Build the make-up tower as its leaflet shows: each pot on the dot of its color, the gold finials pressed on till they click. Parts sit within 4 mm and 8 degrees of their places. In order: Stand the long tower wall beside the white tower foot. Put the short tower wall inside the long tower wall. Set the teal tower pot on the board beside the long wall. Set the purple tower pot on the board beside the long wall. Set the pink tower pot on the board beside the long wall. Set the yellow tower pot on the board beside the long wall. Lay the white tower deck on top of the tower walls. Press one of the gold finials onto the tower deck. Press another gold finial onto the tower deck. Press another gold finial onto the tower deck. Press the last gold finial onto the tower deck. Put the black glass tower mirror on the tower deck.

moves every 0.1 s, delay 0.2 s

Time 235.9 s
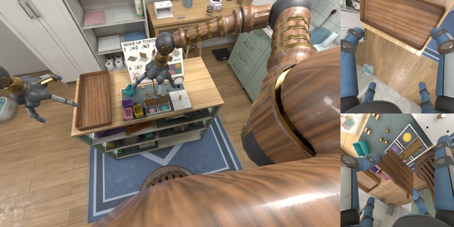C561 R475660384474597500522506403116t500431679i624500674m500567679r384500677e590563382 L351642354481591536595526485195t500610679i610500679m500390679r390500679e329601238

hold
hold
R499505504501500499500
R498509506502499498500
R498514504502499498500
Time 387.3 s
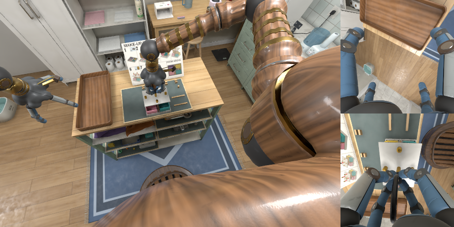C561 R475668387497600507449504414016t500484678i518501679m500519678r482500678e570559388 L351644354481591536595526485195t500610679i610500679m500390679r390500679e329602238

R500511502501499498500
R500513501501499498500
R500513501500500498500t500510494i482501489m501483490r516501491
R499509502t500504498i494500497m500494497r506500497e501493499
Rt500499500i501500500m500501500r499500500 Le498498488
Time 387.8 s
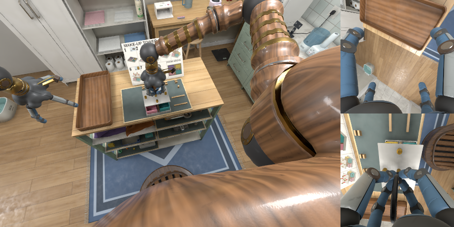C561 R475672387499600508450506414016t500484678i518501679m500519678r482500678e568562388 L351644354481591536595526485195t500610679i610500679m500390679r390500679e329602238

R500501501i501500500m500501500
Rt500498500i501500500m500502500r498500500
Rt500498499i502500499m500502499r498500499
Rt500493500i506500500m500506500r494500500
Rt500492500i509500500m500507500r492500500
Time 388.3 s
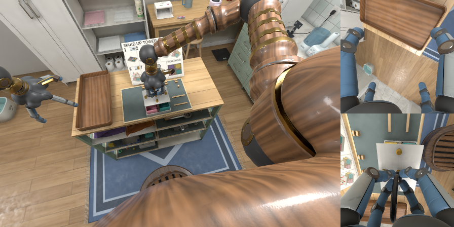C561 R475672387500600508450507414021t500481678i520501679m500522678r480500679e567560389 L351643354481591536595526485195t500610679i610500679m500390679r390500679e329601238

Rt500493501i507500501m500505501r494500501
Rm500502500
hold
Ri500499500
Rm500500501
hold
